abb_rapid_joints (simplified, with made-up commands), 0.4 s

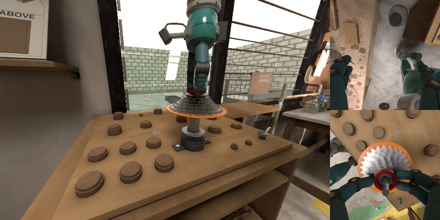R joints 111 90 -73 135 106 -86 110, 365 -233 145, 0 1 -100, 78 -63 0, 39, tips 0 -29 130, 12 27 130, -12 26 131. L joints 59 137 -7 111 -39 102 -64, 301 367 361, 0 0 -100, 0 -100 0, 126, tips 0 75 145, 12 -74 147, -12 -74 147. Torso joints 404. Base. Head -30 16. Camera 180 -47 179, 83 -48 -27, -50 -87 0
T_ROB_R: MoveAbsJ [111.1,89.9,-72.8,135.0,105.8,-85.9,109.6], v10, fine, tool0;
T_ROB_R: g_MoveTo 39.1;
T_ROB_R: Set_thumb [0.0,-29.3,129.5];
T_ROB_R: Set_index [11.5,27.4,130.4];
T_ROB_R: Set_middle [-11.5,26.3,130.6];
T_ROB_L: MoveAbsJ [59.4,137.0,-7.4,111.3,-39.3,102.1,-63.5], v10, fine, tool0;
T_ROB_L: g_MoveTo 126.1;
T_ROB_L: Set_thumb [0.0,75.1,145.4];
T_ROB_L: Set_index [11.5,-74.0,146.6];
T_ROB_L: Set_middle [-11.5,-74.0,146.6];
Set_torso [404.2];
Set_base [0.0,0.0,0.0];
Set_head [-29.9,15.9];

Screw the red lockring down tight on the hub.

T_ROB_R: MoveAbsJ [109.6,89.8,-71.2,134.8,106.0,-86.5,55.7], v20, fine, tool0;
T_ROB_R: g_MoveTo 40.2;
T_ROB_R: Set_thumb [0.0,-28.9,129.6];
T_ROB_R: Set_index [11.5,27.1,130.3];
T_ROB_R: Set_middle [-11.5,27.2,130.6];
T_ROB_L: MoveAbsJ [59.4,137.0,-7.5,111.4,-39.4,102.0,-63.5], v10, fine, tool0;
Set_base [-0.1,0.0,0.0];
